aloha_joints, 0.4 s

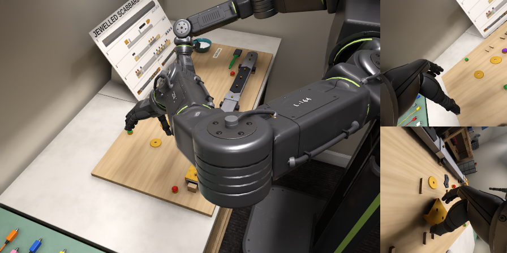R joints 69 26 -90 52 126 -72 -135, 565 -109 44, 27 31 -91, -75 66 0, 65, tips 12 0 104, 20 78 105, 5 78 105, -8 34 55, -18 33 50. L joints 109 62 -122 123 51 -57 75, 502 238 184, 0 0 -100, -100 0 0, 81, tips 13 10 103, 18 -89 104, 3 -90 105, -11 -90 102, -24 -88 86. Torso joints 734. Base. Camera 190 703 744, 28 -64 -71, -93 -37 -3
[1.898, 1.086, -2.137, 2.143, 0.892, -0.994, 1.311, 1.00, 0.013, 0.010, 0.103, 0.018, -0.089, 0.104, 0.003, -0.090, 0.105, -0.011, -0.090, 0.102, -0.024, -0.088, 0.086, 1.202, 0.460, -1.567, 0.914, 2.200, -1.248, -2.353, 0.81, 0.012, 0.000, 0.104, 0.020, 0.078, 0.105, 0.005, 0.078, 0.105, -0.008, 0.034, 0.055, -0.018, 0.033, 0.050, 0.734, 0.000, 0.000, 0.000]

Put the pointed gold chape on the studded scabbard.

[1.898, 1.086, -2.137, 2.143, 0.891, -0.993, 1.311, 1.00, 0.013, 0.010, 0.103, 0.018, -0.089, 0.104, 0.003, -0.090, 0.105, -0.011, -0.090, 0.102, -0.024, -0.088, 0.086, 1.189, 0.443, -1.576, 0.882, 2.199, -1.243, -2.372, 0.63, 0.012, 0.008, 0.104, 0.020, 0.068, 0.105, 0.005, 0.071, 0.105, -0.008, 0.034, 0.055, -0.018, 0.033, 0.050, 0.734, 0.000, 0.000, 0.000]
